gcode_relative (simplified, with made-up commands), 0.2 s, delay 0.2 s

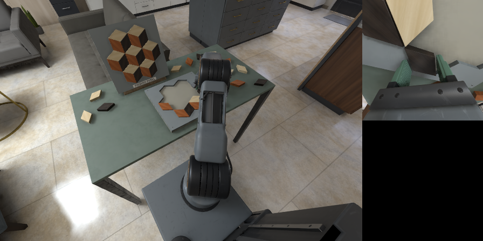R 519 -360 879, 0 0 -100, 87 49 0, 58. Base. Camera 1 127 1530, 48 -31 -82, -54 -84 0

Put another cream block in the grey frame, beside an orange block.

G91 G1 X6.4 Y30.5 Z13.0 A0.0 B0.0 C1.8 S68.1
